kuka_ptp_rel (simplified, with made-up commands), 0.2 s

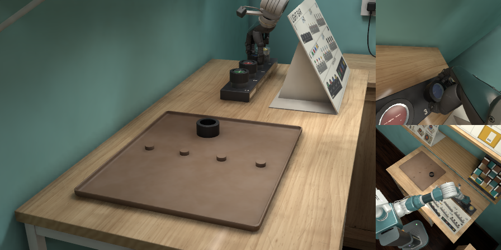R joints 27 126 -106 103 60 -32 138, -33 -687 78, -1 0 -100, -60 -80 1, 55, tips 15 10 125, 24 80 126, 7 81 126, -10 40 66, -21 39 60. Torso joints 777. Base. Camera 1321 112 494, -71 -58 -39, -62 78 -3

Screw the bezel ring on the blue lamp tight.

PTP_REL {A1 -0.08, A2 0.05, A3 0.08, A4 0.05, A5 0.29, A6 -0.09, A7 -0.03}
GRIP(37.8)
SET_thumb({thumb_x 0.0, thumb_y 7.4, thumb_z -1.0})
SET_index({index_x -0.9, index_y -4.1, index_z -0.9})
SET_middle({middle_x 0.0, middle_y -2.9, middle_z -1.9})
SET_ring({ring_x 0.1, ring_y 0.5, ring_z -2.3})
SET_little({little_x -0.2, little_y -0.6, little_z -1.2})
